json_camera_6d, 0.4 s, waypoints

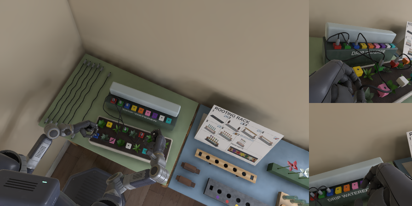R -32 163 1198, -61 -30 74, 69 -65 31, 12, tips 17 28 106, 17 66 108, 7 44 74, -10 41 66, -22 39 60. L -329 174 1322, 64 59 49, -46 80 -38, 0, tips 18 -39 105, 19 -52 108, 7 -44 66, -10 -40 59, -21 -40 53. Base. Camera 1477, 8 -35 -93
{"right": {"position": [-0.032, 0.163, 1.198], "rotation": [-0.388, -0.700, -0.600, 0.694, -0.650, 0.310], "gripper": 0.012, "thumb": [0.017, 0.028, 0.106], "index": [0.017, 0.066, 0.108], "middle": [0.007, 0.044, 0.074], "ring": [-0.010, 0.041, 0.066], "little": [-0.022, 0.039, 0.060]}, "left": {"position": [-0.329, 0.174, 1.322], "rotation": [0.617, -0.016, -0.787, -0.459, 0.804, -0.377], "gripper": 0.000, "thumb": [0.018, -0.039, 0.105], "index": [0.019, -0.052, 0.108], "middle": [0.007, -0.044, 0.066], "ring": [-0.010, -0.040, 0.059], "little": [-0.021, -0.040, 0.053]}, "base": [0.000, 0.000, 0.000]}

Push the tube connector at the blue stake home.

{"right": {"position": [-0.032, 0.164, 1.197], "rotation": [-0.388, -0.700, -0.600, 0.694, -0.650, 0.310], "gripper": 0.012, "thumb": [0.017, 0.028, 0.106], "index": [0.017, 0.066, 0.108], "middle": [0.006, 0.043, 0.073], "ring": [-0.010, 0.041, 0.066], "little": [-0.021, 0.039, 0.059]}, "left": {"position": [-0.332, 0.179, 1.336], "rotation": [0.631, -0.041, -0.774, -0.415, 0.826, -0.382], "gripper": 0.000, "thumb": [0.022, -0.066, 0.084], "index": [0.025, -0.026, 0.085], "middle": [0.007, -0.045, 0.063], "ring": [-0.010, -0.041, 0.057], "little": [-0.021, -0.041, 0.051]}, "base": [0.000, 0.000, 0.000]}
